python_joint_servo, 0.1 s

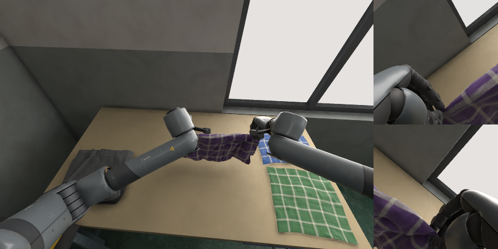R joints 37 69 -56 113 30 -55 65, 620 -233 971, 6 0 -100, 100 3 6, 0, tips 15 44 120, 25 59 124, 6 61 124, -13 56 121. L joints 33 27 -48 104 7 -82 61, 612 51 971, 6 1 -100, -100 -3 -6, 0, tips 17 -44 121, 24 -58 124, 6 -56 123, -13 -53 121. Torso joints 744. Base. Head 5 45. Camera 153 7 1502, 69 6 -72, 9 -100 0
right.servo_j([0.637, 1.196, -0.984, 1.977, 0.529, -0.952, 1.136])
right.gripper.move(0.000)
right.move_thumb(0.015, 0.044, 0.120)
right.move_index(0.025, 0.059, 0.124)
right.move_middle(0.006, 0.061, 0.124)
right.move_ring(-0.013, 0.056, 0.121)
left.servo_j([0.578, 0.467, -0.841, 1.812, 0.118, -1.434, 1.065])
left.gripper.move(0.000)
left.move_thumb(0.017, -0.044, 0.121)
left.move_index(0.024, -0.058, 0.124)
left.move_middle(0.006, -0.056, 0.123)
left.move_ring(-0.013, -0.053, 0.121)
torso.move(0.744)
base.move(0.000, 0.000, 0.000)
head.move(0.086, 0.785)

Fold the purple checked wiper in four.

right.servo_j([0.617, 1.218, -0.966, 1.962, 0.522, -0.925, 1.145])
right.move_thumb(0.020, 0.061, 0.112)
right.move_index(0.024, 0.045, 0.119)
right.move_middle(0.006, 0.054, 0.122)
right.move_ring(-0.013, 0.055, 0.121)
left.servo_j([0.615, 0.433, -0.858, 1.757, 0.112, -1.405, 1.058])
left.move_thumb(0.020, -0.063, 0.112)
left.move_index(0.023, -0.043, 0.118)
left.move_middle(0.006, -0.052, 0.121)
head.move(0.088, 0.785)
